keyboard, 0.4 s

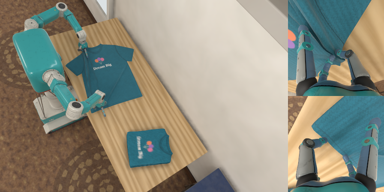R -106 1653 732, 0 100 0, 86 0 51, 59, tips 0 -37 123, 92 0 113, 0 36 123, -96 0 108. L -312 1643 1303, 1 100 -1, -86 0 -51, 2, tips 0 6 123, 84 0 118, 0 -10 122, -75 0 121. Base. Camera 1691, 15 88 46, 99 -16 0

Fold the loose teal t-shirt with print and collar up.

R> d13 f6 w9 L> x2
